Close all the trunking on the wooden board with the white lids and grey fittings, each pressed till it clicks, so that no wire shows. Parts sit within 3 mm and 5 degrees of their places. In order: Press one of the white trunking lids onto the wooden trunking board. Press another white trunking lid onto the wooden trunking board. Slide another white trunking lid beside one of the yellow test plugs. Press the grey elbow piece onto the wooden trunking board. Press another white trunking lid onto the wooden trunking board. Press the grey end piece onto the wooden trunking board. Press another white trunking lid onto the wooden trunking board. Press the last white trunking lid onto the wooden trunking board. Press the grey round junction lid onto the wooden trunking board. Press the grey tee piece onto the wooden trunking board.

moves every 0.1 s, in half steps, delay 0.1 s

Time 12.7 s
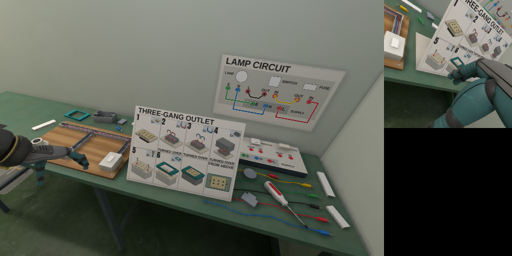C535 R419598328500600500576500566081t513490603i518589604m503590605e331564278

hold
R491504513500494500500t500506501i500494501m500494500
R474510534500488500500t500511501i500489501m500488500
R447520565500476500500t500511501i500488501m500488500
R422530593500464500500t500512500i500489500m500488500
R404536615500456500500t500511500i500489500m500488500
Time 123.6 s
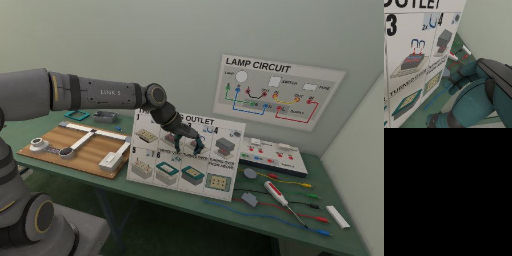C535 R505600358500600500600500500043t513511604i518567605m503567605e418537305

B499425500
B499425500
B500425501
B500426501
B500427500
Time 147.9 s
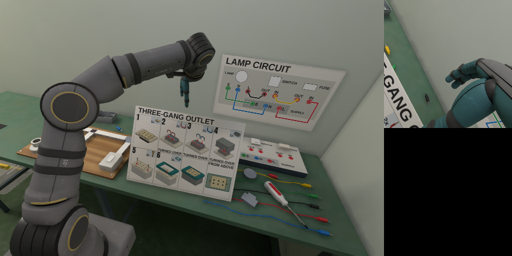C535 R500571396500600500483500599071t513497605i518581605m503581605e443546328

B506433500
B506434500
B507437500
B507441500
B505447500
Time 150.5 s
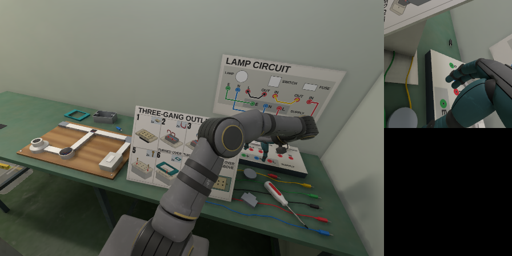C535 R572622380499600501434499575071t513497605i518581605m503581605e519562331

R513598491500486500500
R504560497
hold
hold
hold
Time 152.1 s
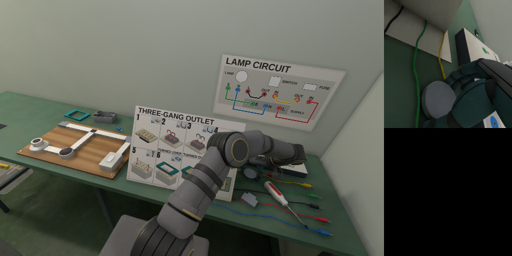C535 R574647379499600501428498569062t513502604i518577605m503577605e526575335

Rt500504500i500497500m500497500
R500500500t500506500i500495500m500495500
Rt500506500i500495500m500495500
R500496500t500505500i500495500m500495500
R500474500t500505500i500495500m500495500
R499444497t500501500i499500500m500495500
R496404485501496498500t500504500i500498500m500499500
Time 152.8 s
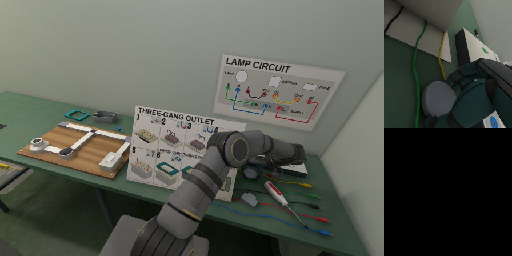C535 R574646379499600501428498569051t513507604i518571605m503571605e526575335

R493378465502492501500t500510500i500495500m500499500
R486374430500486500500t501516499i500491500m500497500e471432468
R477384399500480500500t501516498i500490499m500495499e466426461
R462400378500472500500t501516498i499489499m500494499e457424456
R446412375499468502500
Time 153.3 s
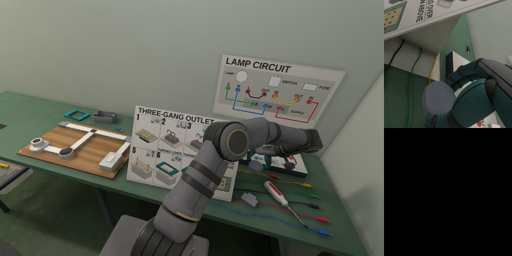C535 R572624369500600501424499565049t513509605i518571606m503571605e522563330

R414426394499462502500
R384438420499460502500i500489499
R357452455497458501500
R343466482497458501500
R336478505496460503500
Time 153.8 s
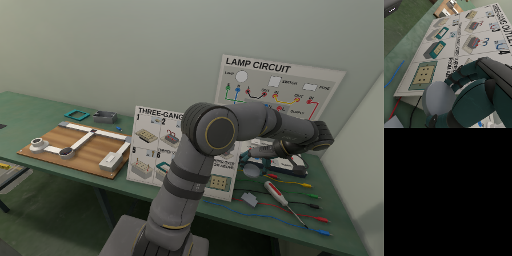C535 R554609350500600502410499544048t513509604i518570605m503570605e507545316

R335484518498462504500
R333488526499464502500
R331490530499464502500
R331490530499464502500
R333490530499464502500
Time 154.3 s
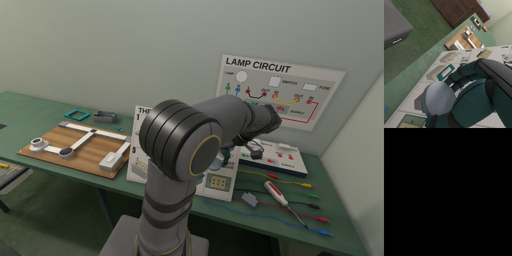C535 R520605352499600501402499519048t513509604i518570605m503570605e497537295

R333490530499466502500
R332492532500468500500
R332496532500474500500
R331500534501480503500
R332506537501490503500
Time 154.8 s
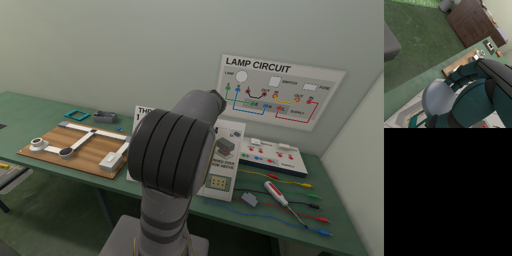C535 R486604359500600500400500495048t513509604i518570605m503570605e495537290

R333512539501500503500
R335520540501510503500
R336526541501520503500
R338532542501528503500
R339538545501536503500
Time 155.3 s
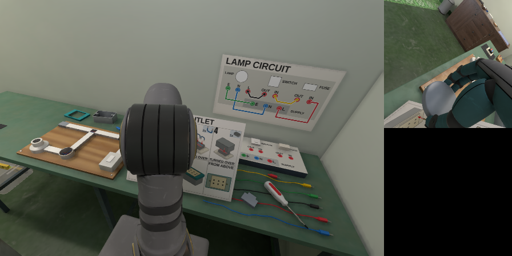C535 R453606367499600500400499496048t513509604i518570605m503570605e489537297

R341542546501542503500e443516543
R343544547501546503500
R343544547502548501500
R343544547502548501500
R343544547504548502500
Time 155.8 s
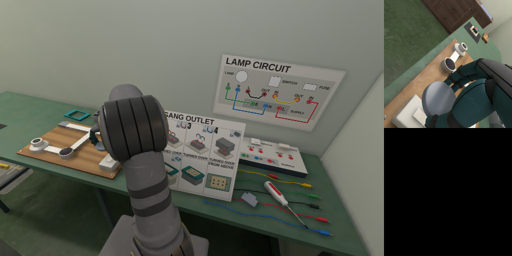C535 R421615376499600500403500524048t513509604i518570605m503570605e478541306

R343544547503548504500
R343544545503548504500
R345546546503548504500
R353552543504544502500
R369560538504540502500
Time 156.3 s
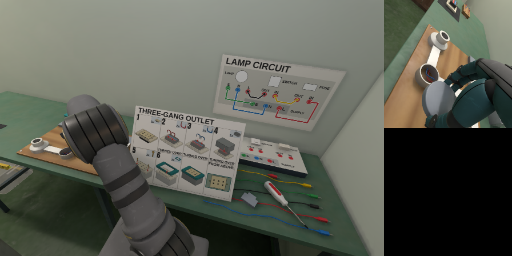C535 R389624385500600500416500555048t513509604i518570605m503570605e457552314

R408566523e420594507
R448564510503516504500
R479546503
hold
hold
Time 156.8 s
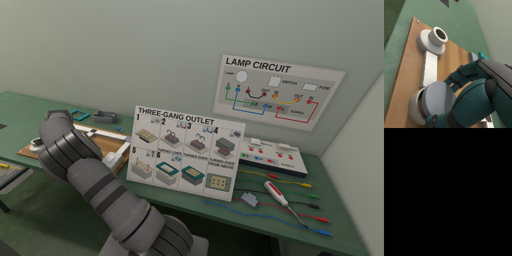C535 R371635390499600501428499569048t513509604i518570605m503570605e442569316

hold
hold
hold
R504500502
R503504504499498502500
R503506504
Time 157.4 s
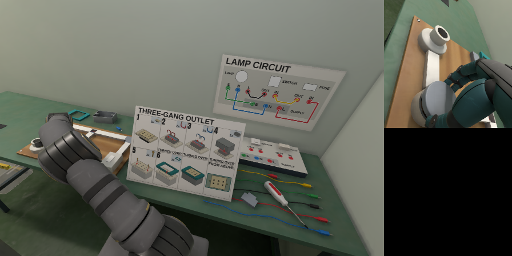C535 R371637390499600502428498569048t513509604i518570605m503570605e442569316

R503510504
R502510501500500500500
R502512501
hold
hold
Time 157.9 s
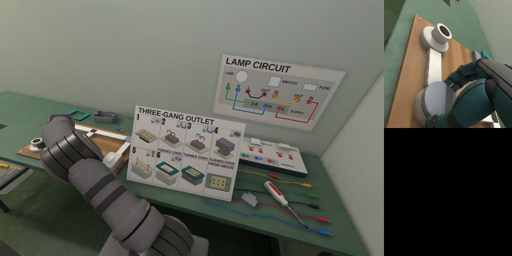C535 R371639391498600501427498569048t513509604i518570605m503570605e442570317

hold
R502506501t501519498i499488499m501494499
R502512501t501527494i499482497m501491498
R502516501t502529494
R502518501i499481497m501490498
R502520501
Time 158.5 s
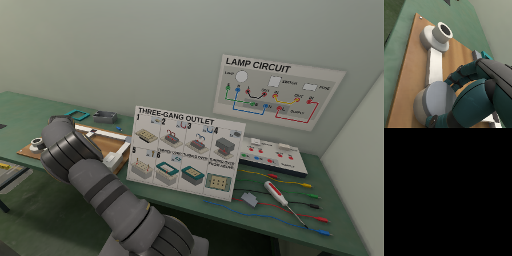C535 R371640391498600502428497569048t513509604i518569605m503569605e442571317

R502520501
R502520501
hold
R502520501
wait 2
R502514501t501515498i500491499m500495499
R502510501t500501500i500499500m500499500
R502504501t500499500i500501500m500501500
R502500501t500499500i500502500m500502500
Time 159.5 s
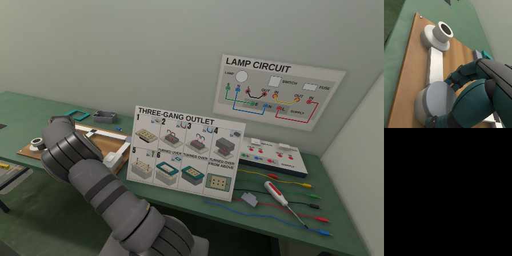C535 R371640391498600502428498569050t513507604i518570605m504569604e441571317

R503494499t500499500i500502500m500502500
R504488500t500498500i500503500m500503500
R504470500t500492500i500508500m500508500
R510450498500498500500t500493500
R540430487500488500500t500496500i499505500
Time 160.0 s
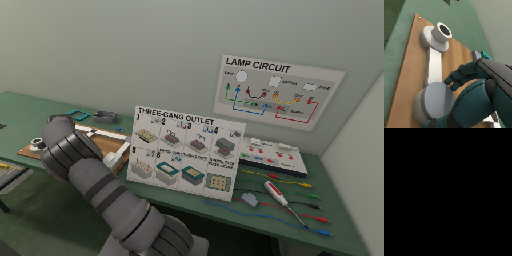C535 R371638391498600501427498569062t512501604i518576605m503576605e442570317

R576424473500478500500m500502501
R612436460498470499500
R632454450498464499500e606400477
R642468444499460497500
R648474442499458497500
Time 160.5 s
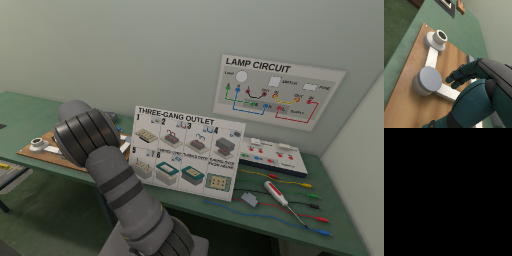C535 R389625384498600501417498556068t512499604i517579605m503579605e455554314

R649476443499458497500
R648476442497458496500
R641476445497460496500
R631478449497464496500
R607482460498470499500
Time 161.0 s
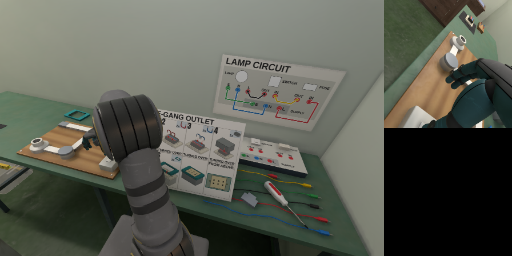C535 R418620373500600501405499530068t512499604i517579605m503579606e477541306

R580488470498478499500
R548492484498486499500
R524496492
hold
hold
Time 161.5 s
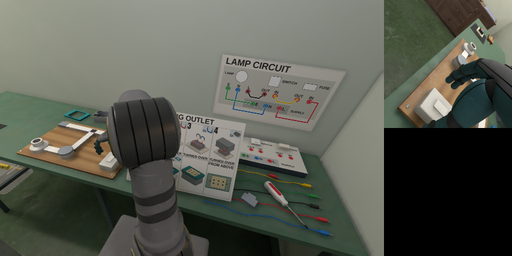C535 R431618368500600501402500517068t512499604i517579605m503579606e484538301

hold
hold
B500497500
B499489500
B497477499
R507498499 B495464499
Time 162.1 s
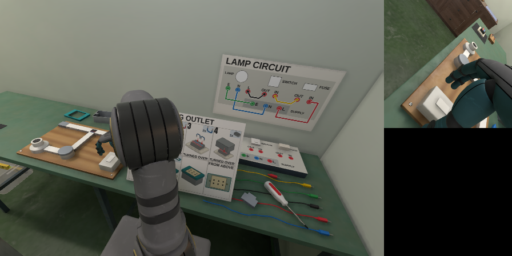C535 R434619367501600500402500517068t512499604i517579605m503579606e486538300

B494454499
B493446499
B492440498
B491436498
B491435498
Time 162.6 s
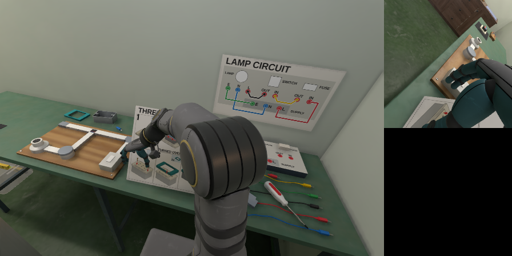C535 R461619357500600500402500518068t512499604i517579605m503579606e510538291

B492437498
B493441499
B494448499
B494457499
B495468499
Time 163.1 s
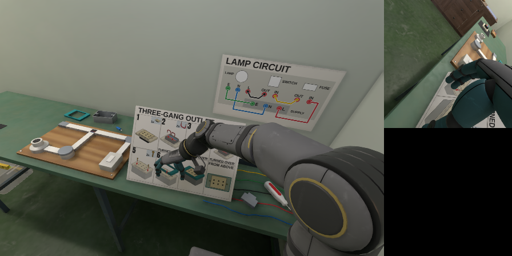C535 R491618346500600500402500519068t512499604i517579605m503579606e540538279

B497480499
hold
hold
hold
hold
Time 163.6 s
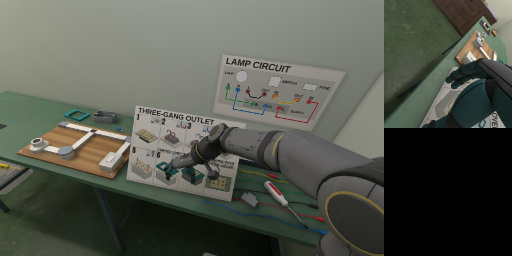C535 R497619344500600500402500519068t512499604i517579605m503579606e549538276

hold
hold
R506500501t500502500i500499500
R526502502500494500500t500503500i500498500
R554506500500488500500t500509501i500494501m500498500
R595512503500478500500t500503500i500497500
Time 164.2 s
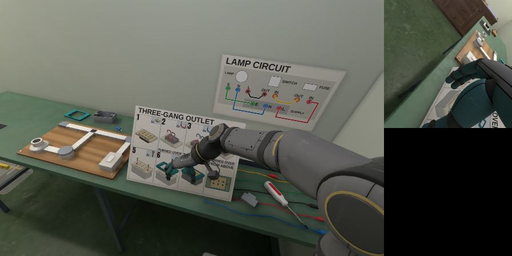C535 R498619344500600500402500518066t513500604i517579605m503579606e549538276

R629516502499468502500t500505500i500497500
R651520502499462502500t501514500i500492500m500495500
R660522502499460502500t500501500i500499500m500499500
R665522502499460502500t500496500i500502500m500498500
R666522503499460502500
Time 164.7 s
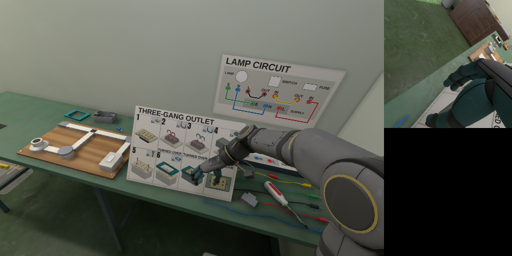C535 R522622344499600500400499497048t513512605i517571606m503575606e552539279

R666522503500460500500
R665526502498460499500
R651540502498464499500
R630556500498468499500t500499500e521544580
R587564501498478499500
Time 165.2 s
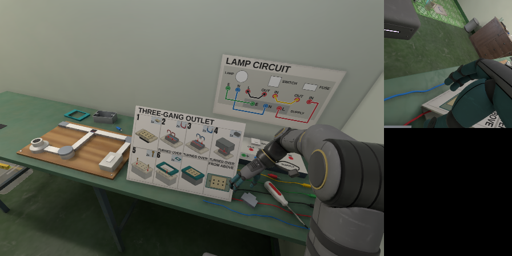C535 R555627345498600500405498470058t513505605i517575605m503575606e556544292

R547562499
R518542500
hold
hold
hold
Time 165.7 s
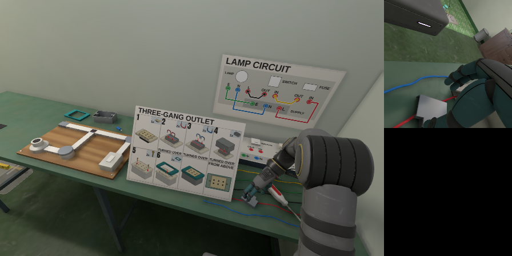C535 R566638345498600499408498461058t513504605i517575605m503575606e558549301

hold
R500516500t500502500i500498500m500497500
R501532498502498501500i500499500m500499500
R503544499t501511500i500493500m500496499
R502544501t500503500i500497500m500498500
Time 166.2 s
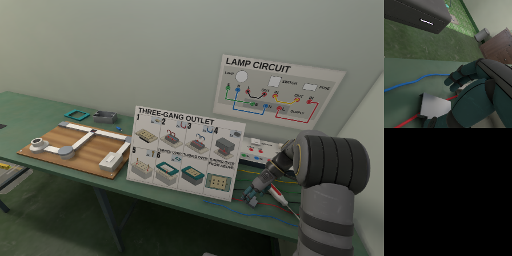C535 R566641345499600499408498460055t513505605i517574605m503573606e558550302

R502536501t500509500i500494500m500496500
R500526500500500500500t500497500i500501500m500499500
Rt500497500
Rm500501500
hold
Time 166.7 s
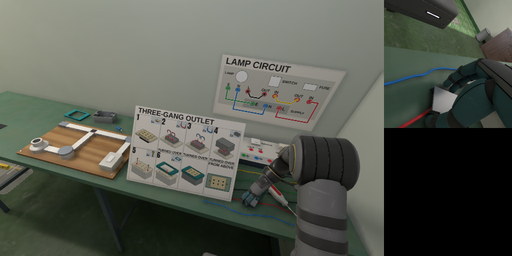C535 R566647345498600500408498460049t513509605i517570606m504570605e559553305

R502500501
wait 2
Rt500504500i500495500m500495500
R502498501
Rt500504500m500495500
Rt500504500i500495500m500495500
Rt500504500i500495500m500495500
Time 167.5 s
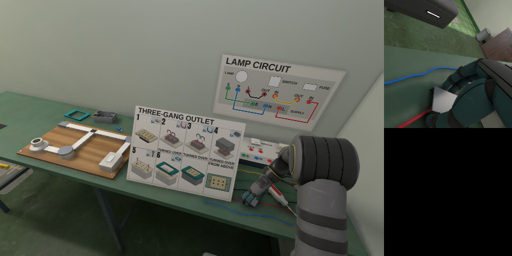C535 R566647345498600500408498460043t513511605i517567606m504566605e559553305

Rt500504500i500494500m500495500
Rt500504500i500494500m500495500
Rt500502500i500494500m500499500
Rt500500499i500494500
R501494498i500494500
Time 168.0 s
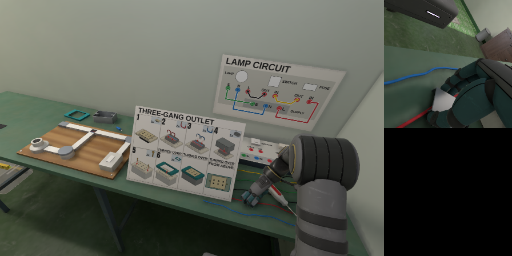C535 R566647345498600500408498460033t513514605i517558606m504562606e559553305

R501470498t500505499i500498499m500498499
R500440500500502500500t500512499i500495499m500496499
R487400504500510500500t501518497i500492497m500494498
R467374508500522500500t501517497i500491497
R436374513498540499500t501516497i500489497m500493499
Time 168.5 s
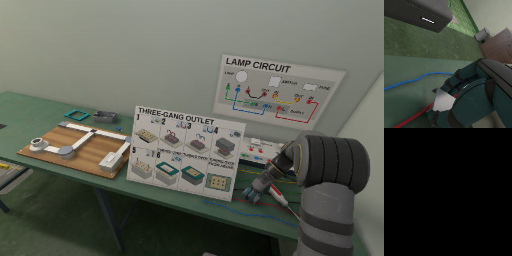C535 R566639345498600500408499461030t513516604i518556606m504561605e558549301

R407388516498558499500t501516497
R387404524499572502500i499490497
R380412530499578502500m500494498
R380412534499578502500
R380412538499578502500
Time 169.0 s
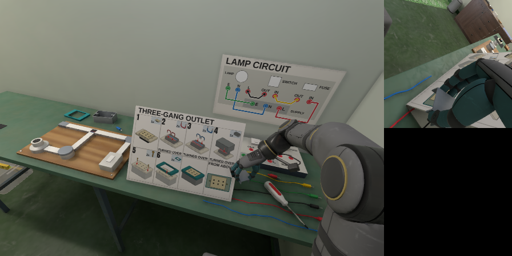C535 R548616349500600500400500500029t513516605i518555605m503560606e555540283

R383408547502578501500
R386408550502578501500
R385410552502580501500
R385416547502582501500
R382434535502586501500
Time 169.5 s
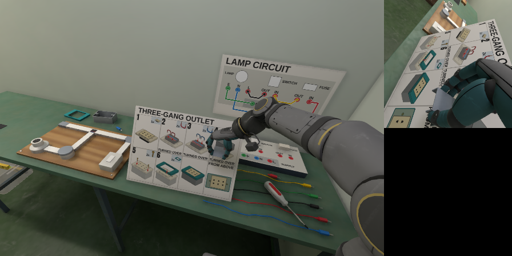C535 R524598358501600499415501553029t513516605i517555605m503560605e555537270

R382460517502586501500
R389502489502584501500
R403538467504576502500
R425552458504560502500
R447548462504544502500
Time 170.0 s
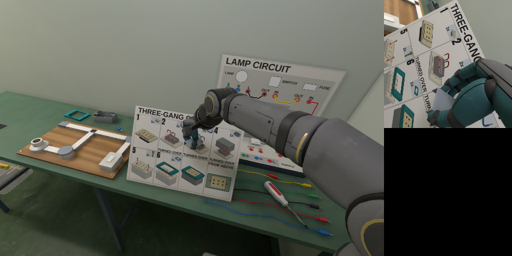C535 R501593359501600498459502591029t513516605i517555605m503560605e552537269

R470530476504526502500
hold
hold
hold
hold
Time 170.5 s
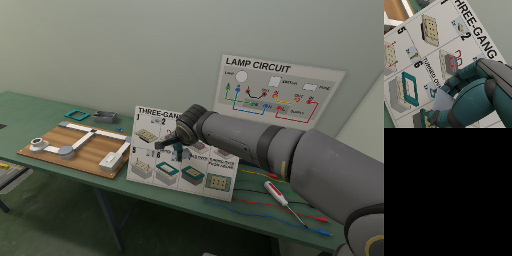C535 R494599354500600501477499597029t513516605i517555605m503560605e550537269

hold
B500502500
B500507500
B501515500
B502524500
B503533501
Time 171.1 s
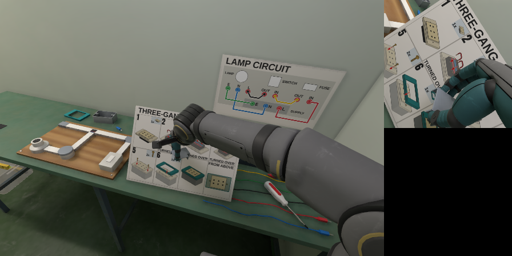C535 R491599355500600501477499597029t513516605i517555605m503560605e547537270

B503540501
B503546501
B503553500
B504558500
B505563501
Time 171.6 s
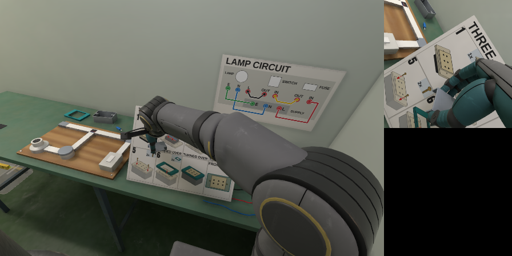C535 R470599362500600501477499597029t513516605i517555605m503560605e526537277

B505567501
B505569501
B505571501
B505572501
B505571501
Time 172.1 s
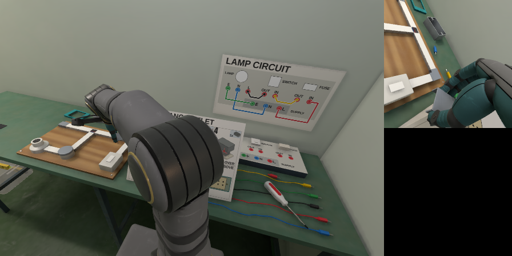C535 R435599373500600501477499597029t513516605i517555605m503560605e492537288

R502500501 B505570501
B505568501
B504564501
B504560501
Rt500517496 B504555501
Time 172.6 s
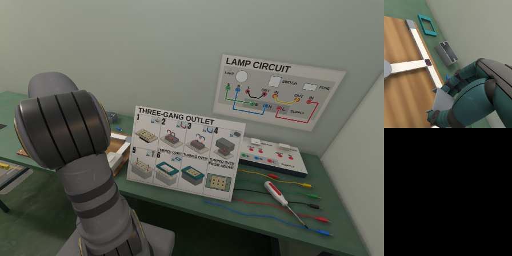C535 R399600384500600500477500597029t513516605i517555605m503560605e457537299

B503549501
B503542500
B503535500
B502527500
B501519500
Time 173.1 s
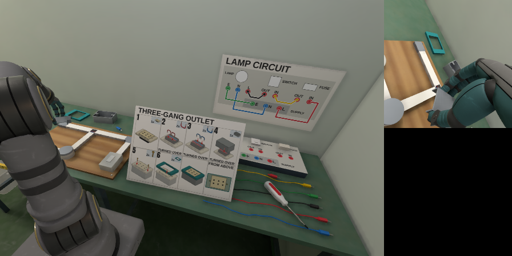C535 R375599392500600500476500597029t513516604i517556605m503560605e433537307

B501510500
hold
hold
hold
hold
